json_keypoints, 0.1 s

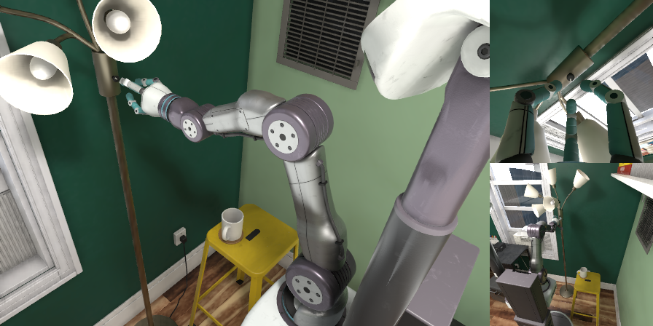R 604 17 1296, 100 3 0, -3 96 -26, 29, tips 0 -22 123, 19 11 123, -18 10 123. Camera -77 435 1653, 50 -63 -59, -75 -65 6
{"arm": {"points": [484.2, 13.3, 1296.1, 604.8, -7.2, 1302.7, 603.5, 40.5, 1289.7], "thumb": [0.0, -21.8, 123.1], "index": [18.5, 10.7, 123.4], "middle": [-18.2, 10.5, 122.7]}}

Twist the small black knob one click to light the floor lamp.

{"arm": {"points": [511.2, 12.8, 1298.8, 631.8, -7.6, 1305.3, 630.4, 40.4, 1292.3], "thumb": [0.0, -21.9, 123.0], "index": [18.9, 10.7, 123.0], "middle": [-18.5, 10.6, 122.8]}}
